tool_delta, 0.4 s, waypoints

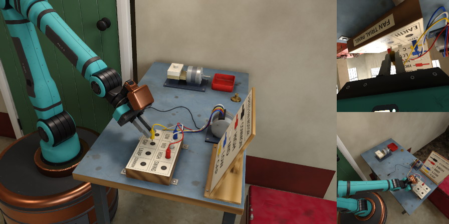R -45 567 752, 68 52 -52, 60 0 80, 13. Camera 650, 1 54 84, 100 -2 0

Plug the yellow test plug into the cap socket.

R502502502500499500487
